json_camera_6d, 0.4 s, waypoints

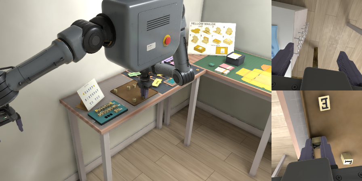R 59 34 1737, 0 85 52, -74 -35 57, 18. L -586 199 1178, 0 85 53, 71 -37 60, 94. Base. Camera 977, 0 -85 -53
{"right": {"position": [0.059, 0.034, 1.737], "rotation": [-0.669, 0.388, -0.634, -0.744, -0.351, 0.569], "gripper": 0.018}, "left": {"position": [-0.586, 0.199, 1.178], "rotation": [-0.707, -0.374, 0.601, 0.708, -0.373, 0.600], "gripper": 0.094}, "base": [0.000, 0.000, 0.000]}

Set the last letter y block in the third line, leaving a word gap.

{"right": {"position": [0.056, 0.007, 1.718], "rotation": [-0.695, 0.375, -0.614, -0.719, -0.367, 0.590], "gripper": 0.000}, "left": {"position": [-0.586, 0.199, 1.178], "rotation": [-0.707, -0.374, 0.601, 0.708, -0.373, 0.600], "gripper": 0.094}, "base": [0.000, 0.000, 0.000]}
